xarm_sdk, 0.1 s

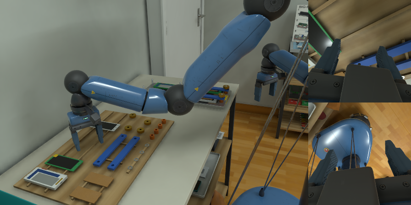R 243 -261 -10, 0 0 -100, -26 -97 0, 94. L 478 587 57, 0 0 -100, -28 -96 0, 71. Base. Camera -242 944 567, 66 -62 -44, -70 -71 -6
right.set_servo_cartesian([243.2, -261.2, -9.5, -179.9, 0.1, -14.9])
right.set_gripper_position(850)
left.set_servo_cartesian([477.9, 586.5, 57.3, 179.8, -0.1, -16.2])
left.set_gripper_position(638)
base.move(0.0, 0.0, 0.0)

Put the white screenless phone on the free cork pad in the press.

right.set_servo_cartesian([243.2, -261.4, -9.6, -180.0, 0.1, -14.9])
left.set_servo_cartesian([456.8, 651.5, 58.0, 180.0, -0.1, -0.2])
base.move(0.2, -0.1, 0.0)
